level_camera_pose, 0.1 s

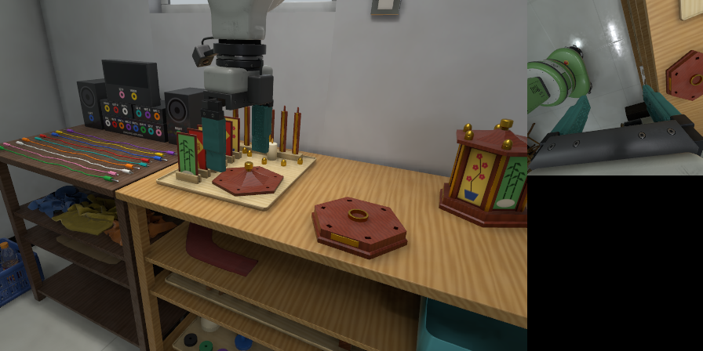R -31 160 466, 0 100 0, 58 0 82, 94. Base. Camera 415, 1 39 92, 100 -3 0
R492540366500600500558500582094 B500500500

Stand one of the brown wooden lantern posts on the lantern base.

R504533369
